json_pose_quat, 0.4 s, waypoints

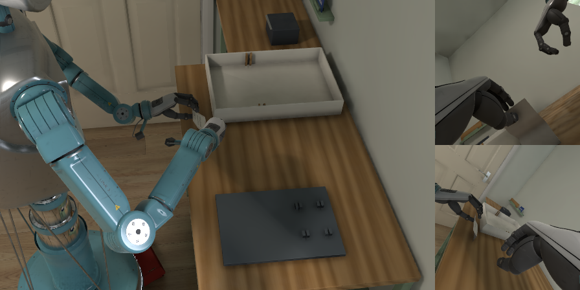R 478 -187 948, 20 23 -95, 78 54 30, 16, tips 15 32 124, 21 62 125, 4 63 125. L 511 12 888, 80 -38 -47, -46 11 -88, 15, tips 16 -31 124, 21 -61 125, 4 -61 125. Base. Camera -30 -1094 2049, 34 59 -73, 87 -49 1
{"right": {"position": [0.478, -0.187, 0.948], "rotation": [0.037, 0.452, 0.878, 0.153], "gripper": 0.016, "thumb": [0.015, 0.032, 0.124], "index": [0.021, 0.062, 0.125], "middle": [0.004, 0.063, 0.125]}, "left": {"position": [0.511, 0.012, 0.888], "rotation": [0.254, -0.495, 0.699, -0.449], "gripper": 0.015, "thumb": [0.016, -0.031, 0.124], "index": [0.021, -0.061, 0.125], "middle": [0.004, -0.061, 0.125]}, "base": [0.000, 0.000, 0.000]}

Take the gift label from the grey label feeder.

{"right": {"position": [0.487, -0.136, 0.916], "rotation": [0.029, 0.541, 0.821, 0.181]}, "left": {"position": [0.488, 0.021, 0.860], "rotation": [0.254, -0.496, 0.699, -0.448], "gripper": 0.016, "thumb": [0.015, -0.032, 0.124]}}
